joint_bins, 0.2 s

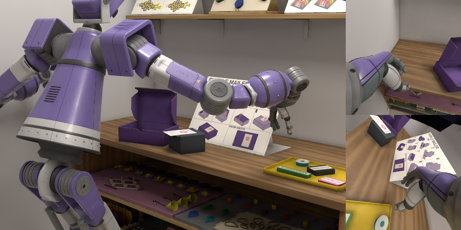R joints 41 58 18 59 80 -91 -93, 433 -578 128, 20 -13 -97, 55 84 0, 63, tips 15 8 125, 24 85 125, 6 86 125, -10 40 66. L joints -14 42 40 127 73 -60 26, 357 344 131, 15 -56 -82, -96 -27 0, 31, tips 15 -24 125, 24 -70 126, 6 -70 125, -10 -40 66. Torso joints 466. Base. Camera -1244 -1171 524, 83 53 -19, 54 -84 0

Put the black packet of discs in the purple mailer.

127 128 129 131 128 128 130 167 128 128 128 128 128 128 128 128 128 128 128 128 128 128 128 126 129 128 126 84 128 128 128 128 128 128 128 128 128 128 128 128 128 127 112 126
